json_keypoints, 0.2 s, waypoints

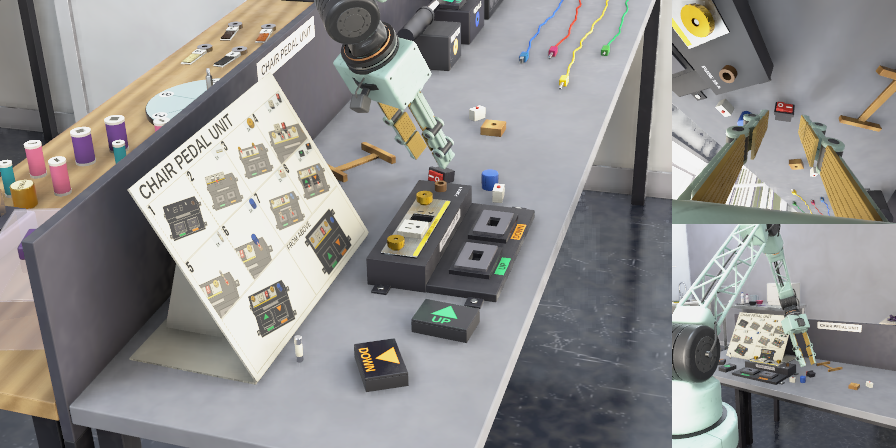R 776 23 75, -22 -46 -86, 90 -43 0, 52. Camera 274 1689 864, 33 -82 -47, -94 -35 -6
{"arm": {"points": [803.2, 78.1, 178.0, 744.1, 38.6, 74.9, 808.8, 7.6, 74.6]}}

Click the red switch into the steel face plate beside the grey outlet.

{"arm": {"points": [802.1, 80.4, 175.4, 743.0, 38.3, 73.4, 807.9, 8.0, 73.4]}}
